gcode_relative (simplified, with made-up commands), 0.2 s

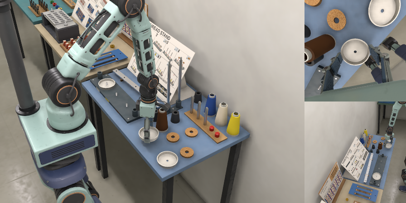R 374 20 56, 0 0 -100, -60 -80 0, 86. Base. Camera -187 -1024 1151, 38 69 -62, 87 -49 0

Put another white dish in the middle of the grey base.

G91 G1 X-1.2 Y42.8 Z13.9 A0.0 B0.0 C0.0 S80.6
